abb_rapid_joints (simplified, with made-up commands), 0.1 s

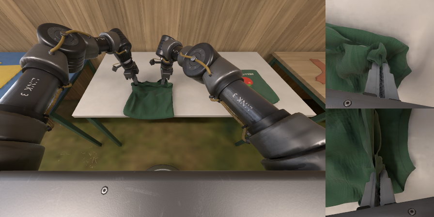R joints 94 -18 -142 26 -50 50 60, 693 0 77, 5 16 -99, 100 8 6, 4. L joints 98 8 -128 49 -56 34 45, 694 179 76, 4 -16 -99, 100 -8 5, 4. Torso joints 695. Base. Head 0 55. Camera 122 0 580, 57 0 -82, 0 -100 0
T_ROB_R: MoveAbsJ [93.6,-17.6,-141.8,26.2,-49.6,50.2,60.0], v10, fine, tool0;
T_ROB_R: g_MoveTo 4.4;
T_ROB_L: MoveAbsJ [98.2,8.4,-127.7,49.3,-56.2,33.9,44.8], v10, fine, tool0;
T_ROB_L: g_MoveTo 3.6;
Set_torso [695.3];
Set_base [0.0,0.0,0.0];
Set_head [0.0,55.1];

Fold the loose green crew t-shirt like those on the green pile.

T_ROB_R: MoveAbsJ [91.3,-17.3,-140.6,26.0,-48.8,46.4,59.5], v150, fine, tool0;
T_ROB_R: g_MoveTo 0.0;
T_ROB_L: MoveAbsJ [96.0,9.5,-126.5,50.5,-54.1,29.9,45.2], v150, fine, tool0;
T_ROB_L: g_MoveTo 0.0;
Set_base [0.1,0.0,0.0];
